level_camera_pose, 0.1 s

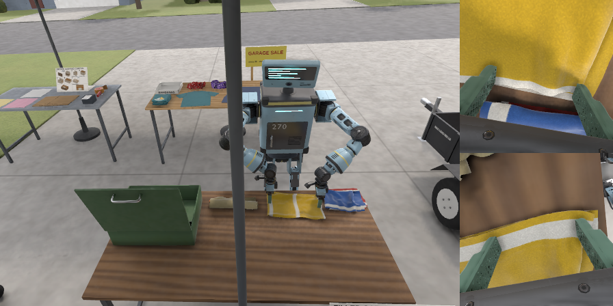R 198 1240 1325, 1 100 1, 12 -1 99, 86. L 494 1240 1274, 2 100 1, 15 -1 99, 88. Base. Camera 1265, -3 56 83, 100 5 0
R550810581501600501512499599086 L623810568502600501515499599088 B500500500

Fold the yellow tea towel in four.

R550802581502600501512499599086 L623802568500600502514498599088
